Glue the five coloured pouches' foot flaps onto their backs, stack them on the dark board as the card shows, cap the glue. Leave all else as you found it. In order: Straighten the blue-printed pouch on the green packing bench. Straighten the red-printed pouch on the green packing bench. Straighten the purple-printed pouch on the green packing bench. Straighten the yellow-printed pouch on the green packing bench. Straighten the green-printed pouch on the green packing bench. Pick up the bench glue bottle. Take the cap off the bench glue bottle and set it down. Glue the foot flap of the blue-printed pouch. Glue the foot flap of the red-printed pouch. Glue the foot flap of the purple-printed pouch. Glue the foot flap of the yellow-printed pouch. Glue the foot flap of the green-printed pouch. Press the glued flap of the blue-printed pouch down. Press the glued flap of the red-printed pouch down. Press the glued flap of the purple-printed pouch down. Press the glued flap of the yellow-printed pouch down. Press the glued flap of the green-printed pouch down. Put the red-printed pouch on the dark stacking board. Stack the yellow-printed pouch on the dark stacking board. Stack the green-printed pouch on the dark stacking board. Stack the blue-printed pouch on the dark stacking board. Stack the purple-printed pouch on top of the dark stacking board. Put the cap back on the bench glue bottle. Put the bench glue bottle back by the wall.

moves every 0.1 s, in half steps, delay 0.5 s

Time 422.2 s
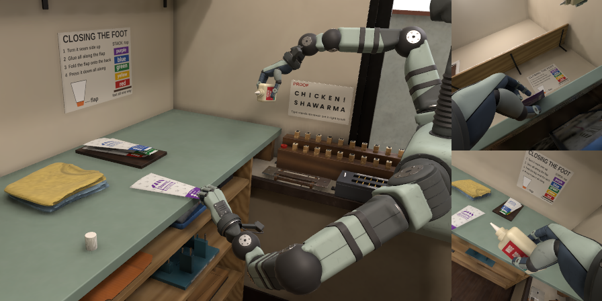C520 R534571582480591464412500548023t512518605i518554606m503553606r489553603e637526572 L493631510446526580529595488014t513480605i513442605m505463563r492466555e543616413

Lt500495500i501506500
Lt500495500i501506500
Lt500494499i501507498
Lt500493500i501507498
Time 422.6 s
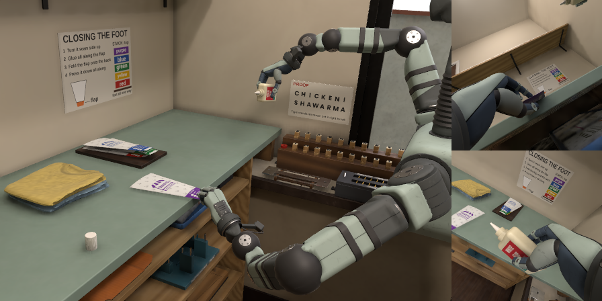C520 R534571582480591464412500548023t512518605i518554606m503553606r489553603e637526572 L493631510446526580529595488004t512473605i513449606m505463563r492466555e543616413

hold
Lt500492499i500501500
Lt501492498i501507498m500500499
Lt501491498m500500498r500500499
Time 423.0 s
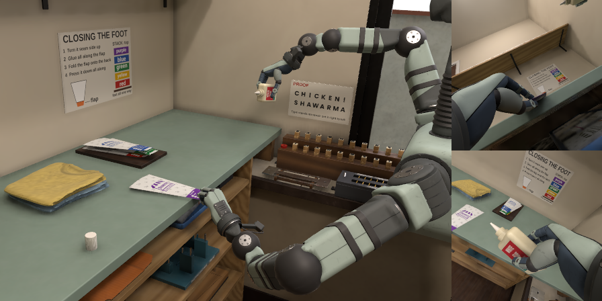C520 R534571582480591464412500548023t512518605i518554606m503553606r489553603e637526572 L493631510446526580529595488000t513468605i514455606m505463563r492466555e543616413

Lm500500497r500500498
hold
hold
L500472500498500498500m500500499r500500499
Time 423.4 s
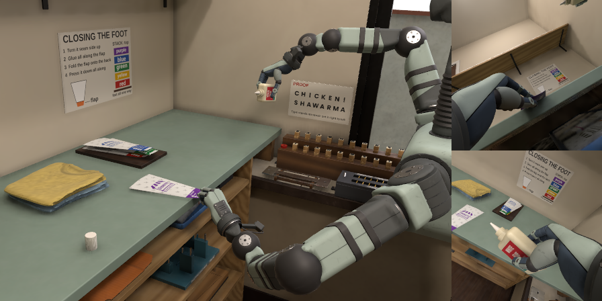C520 R534571582480591464412500548023t512518605i518554606m503553606r489553603e637526572 L493631510446526580529595488000t512466606i514454606m505463563r492466555e543616413

Rt499515497i500491497 L496444502497500492500
L492426503495500489500
L487420507495500487500
L481412508495500486500e498450480
L475404510493500485500e500452482
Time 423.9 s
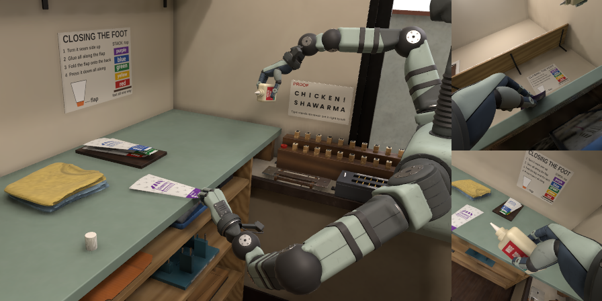C520 R534571582480591464412500548023t512518605i518554606m503553606r489553603e637526572 L493630510446527580529595488000t512466606i514455606m505463560r492466553e543616413

L471402511493500487500
Rt502516497 L469402513495500489500
L462406515497500492500
L458408516498498496500
